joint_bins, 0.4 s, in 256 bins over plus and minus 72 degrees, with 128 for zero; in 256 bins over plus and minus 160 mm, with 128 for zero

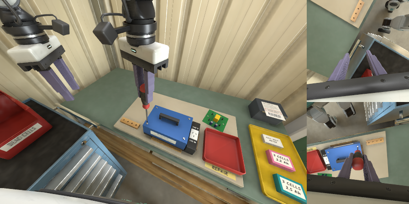R joints 138 -7 -119 76 -33 77 100, 405 74 265, 0 0 -100, 60 80 0, 29. L joints 108 67 -81 106 -76 112 -28, 400 350 257, 1 0 -100, -94 -34 0, 54. Torso joints 376. Base. Head 8 45. Camera 151 11 497, 70 10 -71, 14 -99 0

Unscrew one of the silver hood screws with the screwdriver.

130 126 123 130 132 123 141 0 128 128 128 128 128 128 128 107 128 128 128 128 128 128
